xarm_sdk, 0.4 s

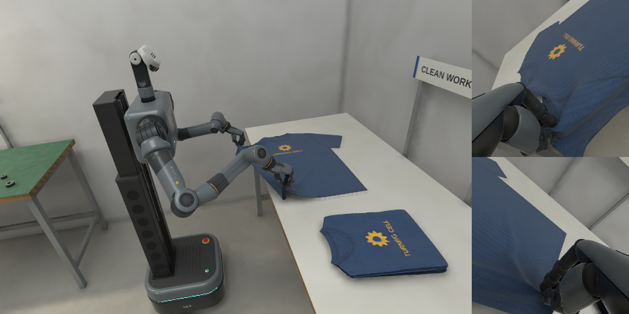R 598 -233 886, 8 0 -100, 100 2 8, 0, tips 15 38 123, 24 50 125, 6 51 124, -13 48 121. L 452 295 831, 2 0 -100, -99 -13 -2, 0, tips 13 -44 122, 24 -55 126, 6 -59 128, -13 -48 121. Base. Camera 338 -1242 1655, 5 86 -51, 99 -12 -11
right.set_servo_cartesian([597.6, -233.2, 885.8, 175.5, 0.2, 91.0])
right.set_gripper_position(0)
right.move_thumb(15.1, 38.3, 123.1)
right.move_index(23.7, 49.8, 124.6)
right.move_middle(5.6, 51.1, 124.4)
right.move_ring(-12.6, 47.6, 120.6)
left.set_servo_cartesian([451.6, 295.1, 830.6, -178.9, -0.1, -82.3])
left.set_gripper_position(0)
left.move_thumb(12.7, -43.7, 122.2)
left.move_index(24.2, -55.3, 126.3)
left.move_middle(5.6, -59.5, 128.2)
left.move_ring(-12.6, -47.5, 120.8)
base.move(0.0, 0.0, 0.0)

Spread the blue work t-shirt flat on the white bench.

right.set_servo_cartesian([591.8, -236.6, 888.0, 175.3, 0.1, 91.0])
right.move_thumb(21.4, 72.4, 104.9)
right.move_index(21.7, 28.9, 113.8)
right.move_middle(5.6, 41.6, 118.6)
right.move_ring(-12.6, 47.8, 120.9)
left.set_servo_cartesian([432.1, 288.7, 829.4, -179.8, -0.1, -79.8])
left.move_thumb(22.6, -75.3, 104.6)
left.move_index(21.9, -27.0, 113.3)
left.move_middle(5.6, -39.2, 118.2)
left.move_ring(-12.7, -47.4, 120.8)
